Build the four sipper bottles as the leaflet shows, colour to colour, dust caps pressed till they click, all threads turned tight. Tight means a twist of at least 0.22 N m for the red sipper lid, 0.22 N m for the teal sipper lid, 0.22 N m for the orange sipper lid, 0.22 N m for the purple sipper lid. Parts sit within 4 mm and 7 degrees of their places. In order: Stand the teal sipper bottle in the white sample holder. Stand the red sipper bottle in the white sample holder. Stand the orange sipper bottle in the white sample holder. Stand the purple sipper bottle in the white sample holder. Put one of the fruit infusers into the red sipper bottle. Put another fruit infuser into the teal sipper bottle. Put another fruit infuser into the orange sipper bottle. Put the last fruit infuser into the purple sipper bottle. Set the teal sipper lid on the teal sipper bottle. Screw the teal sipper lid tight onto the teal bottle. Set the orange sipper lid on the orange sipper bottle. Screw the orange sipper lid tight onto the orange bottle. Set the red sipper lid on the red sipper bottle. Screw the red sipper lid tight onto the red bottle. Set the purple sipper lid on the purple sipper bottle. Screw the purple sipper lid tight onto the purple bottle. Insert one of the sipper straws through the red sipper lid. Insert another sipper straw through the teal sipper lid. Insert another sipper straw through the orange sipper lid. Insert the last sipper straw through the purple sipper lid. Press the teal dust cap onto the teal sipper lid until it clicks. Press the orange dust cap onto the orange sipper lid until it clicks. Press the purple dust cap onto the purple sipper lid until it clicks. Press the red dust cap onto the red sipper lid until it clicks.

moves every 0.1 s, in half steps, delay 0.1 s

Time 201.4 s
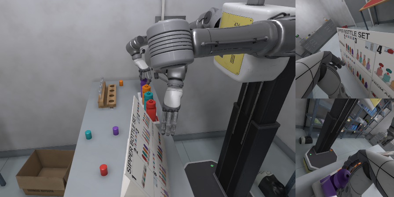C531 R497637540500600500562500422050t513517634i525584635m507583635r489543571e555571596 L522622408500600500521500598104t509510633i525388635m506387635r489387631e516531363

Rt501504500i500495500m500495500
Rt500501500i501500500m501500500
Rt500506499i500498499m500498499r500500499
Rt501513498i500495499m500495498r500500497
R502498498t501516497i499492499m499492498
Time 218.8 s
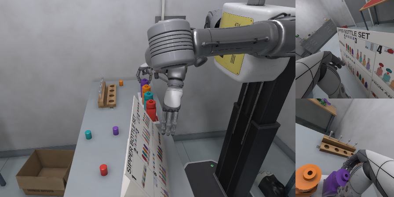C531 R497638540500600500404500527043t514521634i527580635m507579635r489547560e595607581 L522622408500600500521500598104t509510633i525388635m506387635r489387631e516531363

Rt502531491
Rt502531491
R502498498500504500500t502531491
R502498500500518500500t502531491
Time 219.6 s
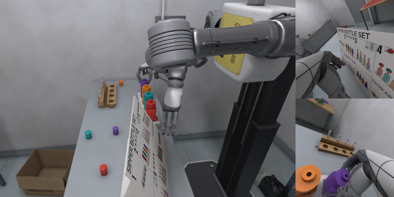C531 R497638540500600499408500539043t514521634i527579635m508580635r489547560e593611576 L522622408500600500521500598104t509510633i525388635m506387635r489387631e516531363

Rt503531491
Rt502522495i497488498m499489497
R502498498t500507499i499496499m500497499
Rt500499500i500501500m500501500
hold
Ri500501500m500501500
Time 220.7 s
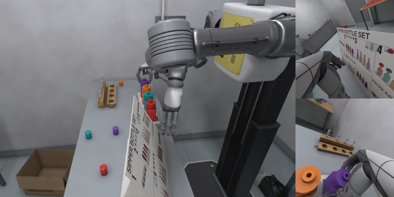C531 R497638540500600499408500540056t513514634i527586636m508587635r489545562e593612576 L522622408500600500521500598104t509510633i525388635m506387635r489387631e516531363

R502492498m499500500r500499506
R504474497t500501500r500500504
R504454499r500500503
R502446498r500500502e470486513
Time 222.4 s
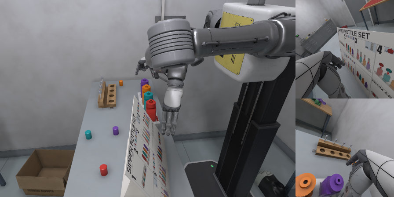C531 R497626540500600499408500540073t509490633i517612634m507547584r489543571e587609578 L522622408500600500521500598104t509510633i525388635m506387635r489387631e516531363

Rm500500496
hold
hold
R476500491t501503501i500495501
R447504484t501507501i500492501
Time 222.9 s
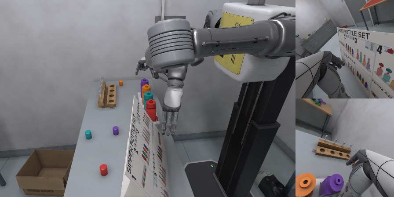C531 R497626540500600499408500540074t509490633i516612634m507547580r489543571e585610578 L522622408500600500521500598104t509510633i525388635m506387635r489387631e516531363

R420508478502498500500t502510501i500489501
R403512474t502511500i500490500
R393512471500498502500t502510500i500490500
R393510471t502509500i500489500e408494465
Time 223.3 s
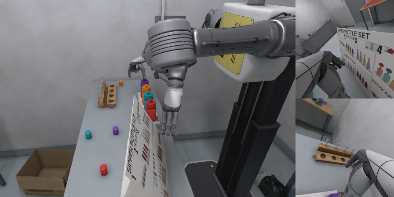C531 R478629535501600500408501539055t511502634i517599635m507547580r489543571e566611571 L522622408500600500521500598104t509510633i525388635m506387635r489387631e516531363

R393510473500498502500t502510500i500489500e408488465
R393510471t502510500i500489500e411488459
R392510470t502510500i500489500
R393510471501498504500t502510500i500489500
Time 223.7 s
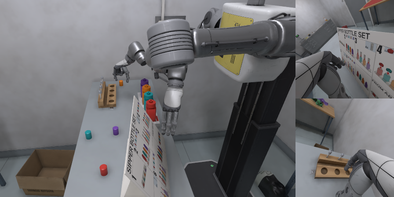C531 R454632529501600500408501538036t512514634i517585635m507547580r489543571e547608562 L522622408500600500521500598104t509510633i525388635m506387635r489387631e516531363

R393510471t501508500i499489500
R399510473501498504500t501507500i499495500
R418508478t501508500i500496500
R443504486t500502500i501494499
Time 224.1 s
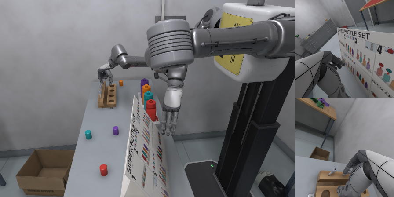C531 R430635523501600500407501537021t514523634i516575636m507547580r489543571e531603550 L522622408500600500521500598104t509510633i525388635m506387635r489387631e516531363

R473500492t500511497i502484496m500500497r500500498
Rt500501500i500499500m500501500r500500501
Rt500502500i500501500m500500501r500500501
Ri499509502m500500502
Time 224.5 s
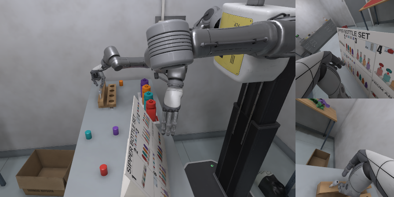C531 R425636522500600500407500537011t515530633i517566634m507547579r489543571e529602548 L522622408500600500521500598104t509510633i525388635m506387635r489387631e516531363

R502498498500500500500t500500501
hold
R502510498
R504534499e501504496
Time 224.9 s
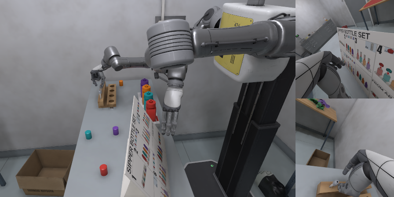C531 R424636522500600500407500537015t515529634i517572635m507547580r489543572e529602548 L522622408500600500521500598104t509510633i525388635m506387635r489387631e516531363

R504550499
R502552502
R502538500
R504516497
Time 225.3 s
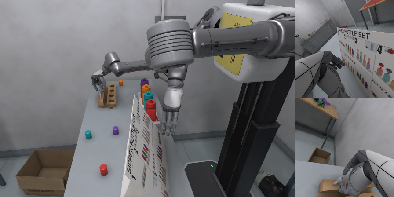C531 R425647522501600500407500537015t515529635i517573635m507547580r489543572e530605547 L522622408500600500521500598104t509510633i525388635m506387635r489387631e516531363

hold
hold
Rt501505500i500497500
Rt501506500i500495500
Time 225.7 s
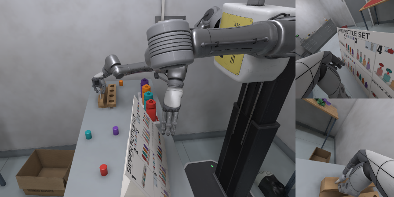C531 R425648522500600500407500537015t515529635i517573635m507547580r489543572e531605547 L522622408500600500521500598104t509510633i525388635m506387635r489387631e516531363

R502498500t501506500
Rt501505500i500495500
Rt501505500i500495500
Rt501505500i500495500
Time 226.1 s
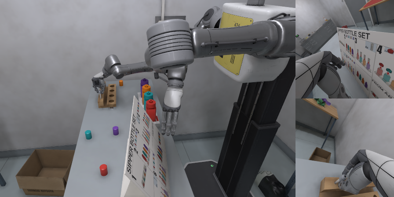C531 R425648522500600500407500537005t516536635i517567636m507547580r489543572e531605547 L522622408500600500521500598104t509510633i525388635m506387635r489387631e516531363

Rt500502499i500498499
Rt500506498i501494498m500500498r500500498
Rt500507497i501493497m500500496r500500497
Rt501508498i501493498r500500497
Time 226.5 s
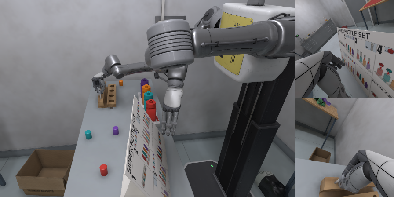C531 R425648522500600500407500537003t516537634i517566635m507547580r489544571e531605547 L522622408500600500521500598104t509510633i525388635m506387635r489387631e516531363

Rt500508498i501493498m500500497r500500497
Rt500508498m500500497r500500497
Rt500507498m500500497r500500497
hold
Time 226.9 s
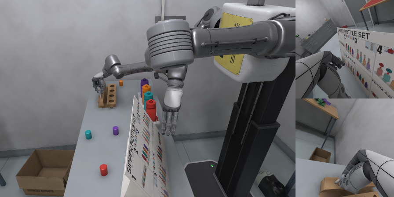C531 R425648522500600500407500537002t516538634i517565635m507548575r489544567e531605547 L522622408500600500521500598104t509510633i525388635m506387635r489387631e516531363

Rt500507498m500500497r500501497
hold
R502496500t500507498m500500497r500501498
Rt500507498m500500497r500501498
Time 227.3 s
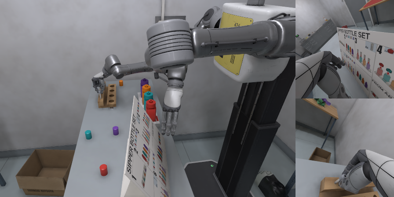C531 R425648522500600500407500537003t516538634i517565635m507548572r489545563e531605547 L522622408500600500521500598104t509510633i525388635m506387635r489387631e516531363

hold
hold
R502478500
R502456500
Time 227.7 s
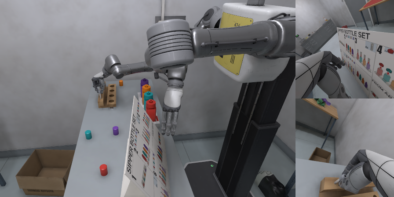C531 R425646522500600500407500537003t516538634i517565635m507548570r489545562e531605547 L522622408500600500521500598104t509510633i525388635m506387635r489387631e516531363

R504438497
R504430497t500507498
R502438498t500507498
R502454498t500507498
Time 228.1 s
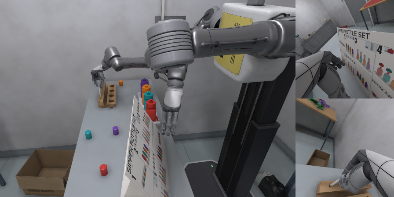C531 R425633522500600500407500537003t516538634i517565635m507548570r489545562e528601549 L522622408500600500521500598104t509510633i525388635m506387635r489387631e516531363

R502474500t500507498
Rt500507498
Rt500507498
Rt500507498
R507496495500498500500t500507498e497494505
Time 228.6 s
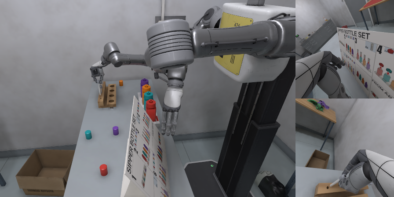C531 R425630522500600500407500537003t516538634i517565635m507548570r489545562e527600549 L522622408500600500521500598104t509510633i525388635m506387635r489387631e516531363

R528490482500488500500t500507498
R552482468500474500500t500507498
R576474454500454500500t500507498
R595466443500436500500t500507498
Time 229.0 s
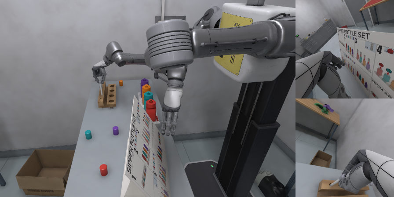C531 R432628517500600500403500524003t516538634i517565635m507548570r489545562e533602556 L522622408500600500521500598104t509510633i525388635m506387635r489387631e516531363

R600466439500422498500t500507498
R598468439498416498500t500507498
R592470442498414498500t500507498
R589470444497414496500t499507498
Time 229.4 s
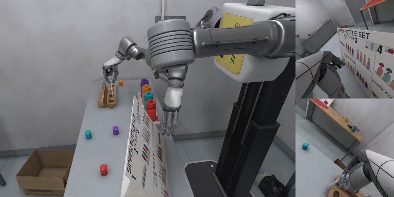C531 R453621505498600501406499466003t516538634i517565635m507548570r489545562e541599569 L522622408500600500521500598104t509510633i525388635m506387635r489387631e516531363

R587470447497414496500t499507498
R585470447497414496500t499507498
R587470447497414496500t499507498
R587470445498414498500t499507498
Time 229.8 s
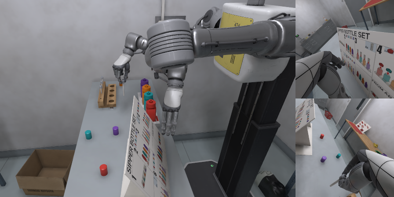C531 R471615493499600501445500416003t516538634i517565635m507548570r489545562e540589577 L522622408500600500521500598104t509510633i525388635m506387635r489387631e516531363

R590468442498414498500t499507498
R596466439499416496500t499507498
R600466437499420496500t499507498
R598472437497428496500t499507498
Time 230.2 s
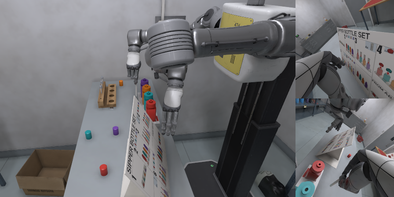C531 R491609481499600500505500400003t516538634i517565635m507548570r489545562e532582575 L522622408500600500521500598104t509510633i525388635m506387635r489387631e516531363

R581488449498448498500t499507498
R557504465500468498500t499507498
R530506481500482498500t499507498
R511502494500494498500t499507498
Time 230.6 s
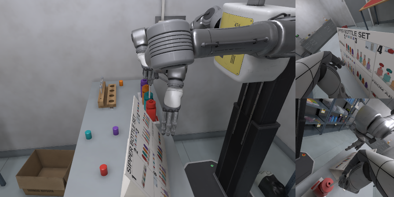C531 R506607471499600500539500408003t516538634i517565635m507548570r489545562e527583570 L522622408500600500521500598104t509510633i525388635m506387635r489387631e516531363

Rt499507498
Rt499507498
R502498498t499507498
R502502498t499507498
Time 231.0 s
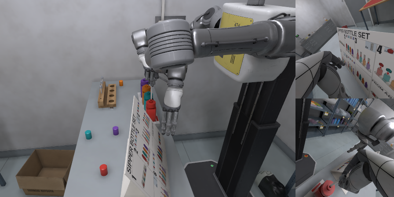C531 R506608471500600499540499408003t516538634i517565635m507548570r489545562e527583569 L522622408500600500521500598104t509510633i525388635m506387635r489387631e516531363

R500506498t499507498
R500510498t499507498
R502512498t499507498
R504508499t499507498
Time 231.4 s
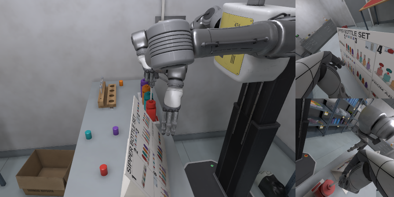C531 R506610471500600499540499408003t516538634i517565635m507548570r489545562e528584569 L522622408500600500521500598104t509510633i525388635m506387635r489387631e516531363

R504502499t499507498
Rt499507498
Rt499507498
Rt499507498
Rt499507498
Rt499507498
Rt499507498
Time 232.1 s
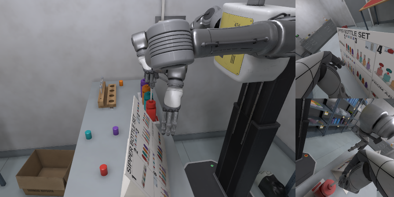C531 R506610471500600499540499408003t516538634i517565635m507548570r489545562e528584569 L522622408500600500521500598104t509510633i525388635m506387635r489387631e516531363

Rt499507498
Rt499507498
Rt499507498
Rt499507498
R502512498t499507498
R502532498t499507498e513524494
R504548499t499507498
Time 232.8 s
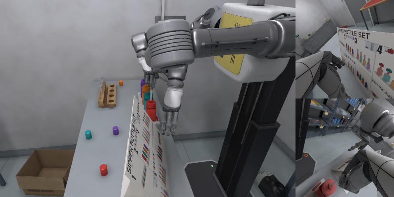C531 R506614471500600499540499408003t516538634i517565635m507548570r489545562e529586569 L522622408500600500521500598104t509510633i525388635m506387635r489387631e516531363

R504556499t498507498
R504556499t498507498
R502554500t498507498
R502542500t498507498
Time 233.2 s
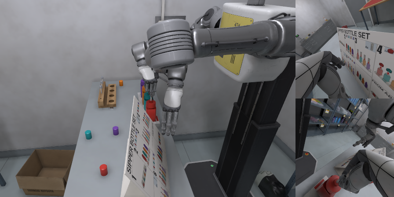C531 R506627471500600499540499408003t516538634i517565635m507548570r489545562e534592568 L522622408500600500521500598104t509510633i525388635m506387635r489387631e516531363

R504528499t499506498
R502512498t499503499i500497499
Rt500499500i500501500
hold
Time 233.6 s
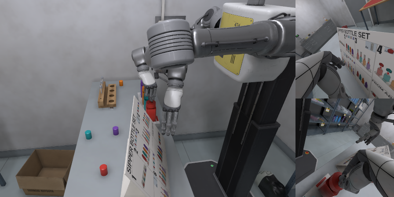C531 R506630471500600499540499408004t516537634i517566635m507548570r489545562e535594568 L522622408500600500521500598104t509510633i525388635m506387635r489387631e516531363

Ri500501500
Rt500499500i500501500
Rt500498500i500502500
R504498499t499496500i499504500
Rt499495500i499503500m500500502r500499502
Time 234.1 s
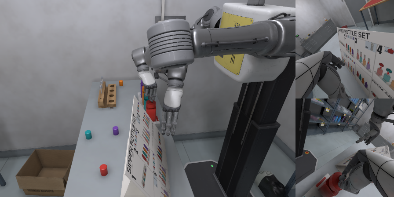C531 R506630471500600499540499408007t516535634i517568635m507548570r489545562e535594568 L522622408500600500521500598104t509510633i525388635m506387635r489387631e516531363

Rt500499500i500499500r500499505
R500482500500502500500t499497500i500501500m500499507r500499506
R497456505500508500500t499497500i500502500r500499506
R473452522500514500500r500499505
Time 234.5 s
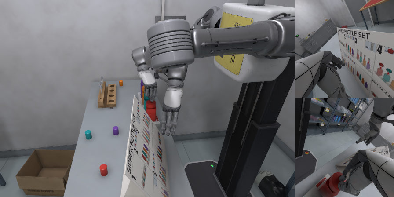C531 R506628471500600499538499408011t515532634i516570636m507547574r489544567e534592569 L522622408500600500521500598104t509510633i525388635m506387635r489387631e516531363

R441464549500520500500m500500502
R421484566500526500500m499500502
R414502572500532500500m499500502
R412514574500536500500m500500502e515494518
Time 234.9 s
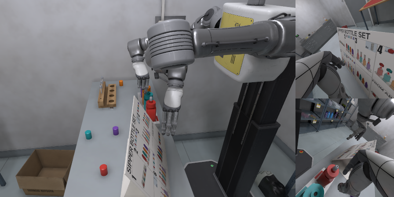C531 R492622483500600499522499403014t515529635i516573636m507546578r489543571e536585576 L522622408500600500521500598104t509510633i525388635m506387635r489387631e516531363

R412518574502538500500m500501502
R414518571502538502500
R414516571502540502500
R414516571502542502500m500500501
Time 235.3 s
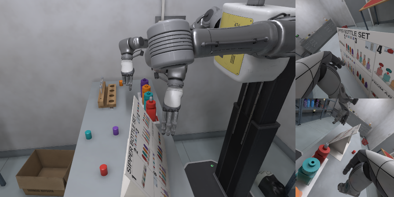C531 R472626499501600499494499400015t515529635i516573636m507547579r489543571e538584579 L522622408500600500521500598104t509510633i525388635m506387635r489387631e516531363

R412516574502542502500
R412516574502540502500
R414516571503538504500
R413516570503538504500
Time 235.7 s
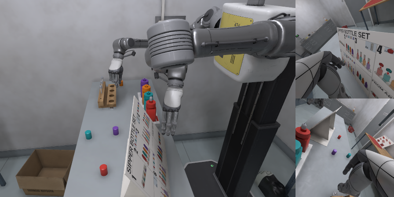C531 R452630516501600499464500407015t515529635i516573636m507547580r489543571e536583578 L522622408500600500521500598104t509510633i525388635m506387635r489387631e516531363

R414516571502536502500
R414516571502532502500
R414516571503528504500
R426512560503522504500
